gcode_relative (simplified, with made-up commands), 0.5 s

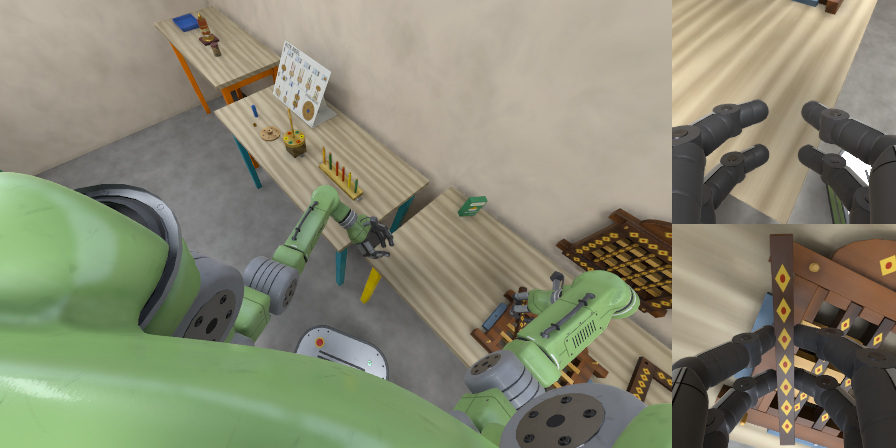R 404 -444 87, 4 -1 -100, -9 -100 1, 6, tips 18 -10 146, 18 12 146, -18 12 146, -18 -10 146. L 450 -13 105, -7 -82 -57, -100 9 0, 23, tips 18 20 147, 18 -19 146, -18 -19 146, -18 19 147. Base. Camera 95 22 836, 46 17 -87, 35 -94 0

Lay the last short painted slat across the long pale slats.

T1 G91 G1 X-71.3 Y-83.3 Z-10.7 A-0.4 B-0.4 C-19.7 S0.0
T2 G91 G1 X-0.1 Y-0.3 Z0.1 A0.0 B0.0 C0.0 S22.6
